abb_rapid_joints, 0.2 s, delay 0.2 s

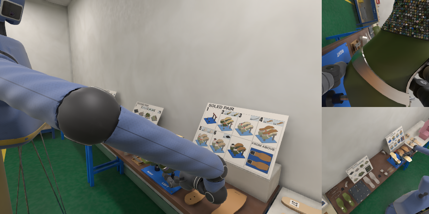R joints 79 51 -112 63 -51 92 23, 758 -373 122, -27 96 -8, 22 15 96, 91, tips 0 -56 176, 15 59 178, -15 55 178. Torso joints 743. Base. Camera 463 -1005 537, 36 91 -19, 93 -37 3
MoveAbsJ [78.6,50.9,-112.3,62.8,-50.6,91.9,22.7], vmax, fine, tool0;
g_MoveTo 90.8;
Set_thumb [0.0,-55.9,176.0];
Set_index [15.2,59.3,178.0];
Set_middle [-15.2,55.4,177.9];
Set_torso [742.6];
Set_base [0.0,0.0,0.0];

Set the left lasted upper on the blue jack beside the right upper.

MoveAbsJ [78.2,50.4,-112.9,62.0,-50.1,92.2,22.8], vmax, fine, tool0;
g_MoveTo 76.1;
Set_thumb [0.0,-7.6,164.0];
Set_index [15.2,19.8,172.1];
Set_middle [-15.2,15.6,170.1];
